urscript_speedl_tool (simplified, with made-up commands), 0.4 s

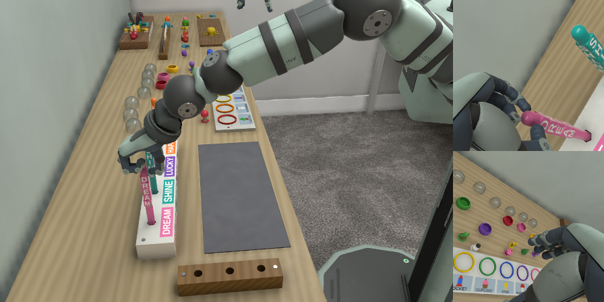R 83 269 1216, 0 100 0, -89 0 46, 81, tips 13 -10 103, 18 89 104, 3 90 105, -11 90 102. L -162 436 593, 0 100 1, 99 0 -17, 10, tips 15 -23 90, 14 -56 92, 5 -36 62, -8 -34 55. Base. Camera 600, -1 54 84, 100 1 0

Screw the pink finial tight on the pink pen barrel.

right: speedl(in_tool([0.000, 0.000, 0.000, 0.00, 0.00, 0.00]), a=5)
right: rq_move(0)
right: set_thumb([0.000, 0.000, 0.000])
right: set_index([0.000, 0.000, 0.000])
right: set_middle([0.000, 0.000, 0.000])
right: set_ring([0.000, 0.000, 0.000])
left: speedl(in_tool([-0.001, 0.002, 0.000, -0.01, -0.01, -0.68]), a=5)
left: rq_move(223)
left: set_thumb([0.000, 0.000, 0.000])
left: set_index([0.000, 0.000, 0.000])
left: set_middle([0.000, 0.000, 0.000])
left: set_ring([0.000, 0.000, 0.000])
set_base([0.000, 0.000, 0.000])
